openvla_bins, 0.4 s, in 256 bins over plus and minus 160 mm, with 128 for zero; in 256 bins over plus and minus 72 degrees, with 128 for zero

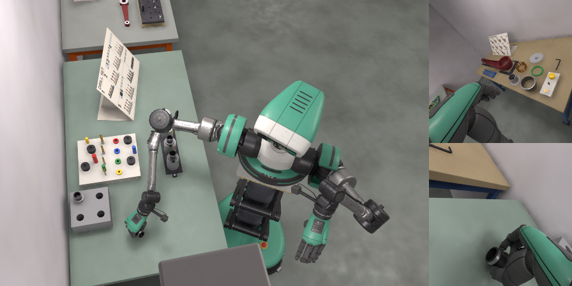R -344 403 1839, -8 52 85, -67 60 -43, 14, tips 15 26 124, 16 65 125, 6 44 68, -10 40 60, -21 39 55. L 293 326 1349, -8 52 85, 31 -80 52, 96, tips 15 12 123, 21 -106 124, 4 -106 125, -13 -107 122, -28 -104 102. Base. Camera 1834, 8 -52 -85

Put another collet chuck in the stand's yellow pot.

126 122 122 128 128 128 0 128 128 128 128 128 128 128 128 126 128 128 127 128 129 126 128 128 128 128 128 128 255 128 128 128 128 128 128 128 128 128 128 128 128 128 128 128 128 128 128
